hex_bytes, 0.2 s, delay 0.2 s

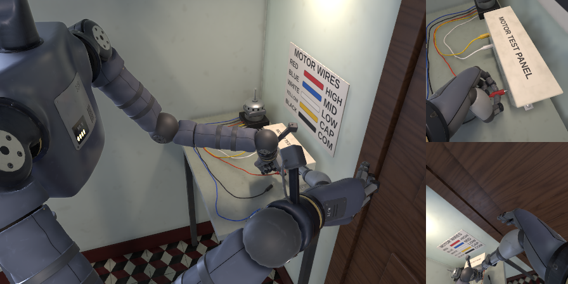R 193 397 471, 12 26 96, 99 1 -13, 96, tips 15 -12 123, 21 106 124, 4 106 125, -13 107 122, -28 104 102. L 213 803 920, 48 87 -12, 33 -31 -89, 1, tips 17 -35 106, 19 -56 108, 7 -45 63, -10 -43 56, -22 -42 50. Camera 841, -1 58 81, 100 2 0

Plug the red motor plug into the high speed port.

80080080080080080000080080080080080080080080080080080080080080080085780A82A800800800FFF80C7F180080180E7FE8008008008018017F0800800800
